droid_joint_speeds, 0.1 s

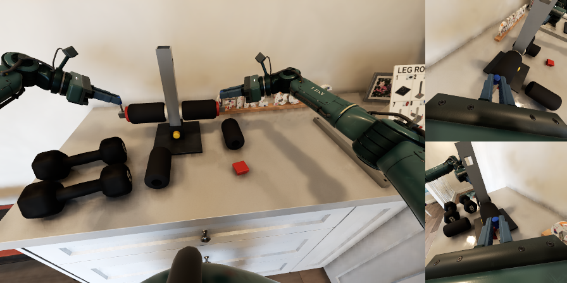R joints 77 31 -67 49 -40 61 -75, 670 -117 182, 27 92 -27, 96 -28 0, 14. L joints 87 41 -76 51 -53 68 -64, 668 241 184, 36 -73 -58, -91 -42 -3, 13. Torso joints 418. Base. Head -7 40. Camera 114 -10 441, 76 -9 -64, -12 -99 0

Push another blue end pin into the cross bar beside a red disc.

[-0.05, -0.01, 0.01, -0.03, 0.00, 0.00, -0.05, 1.00, -0.06, 0.02, 0.00, 0.04, 0.00, -0.05, -0.03, 1.00, 0.000, 0.000, 0.000, 0.00, 0.00, 0.00]
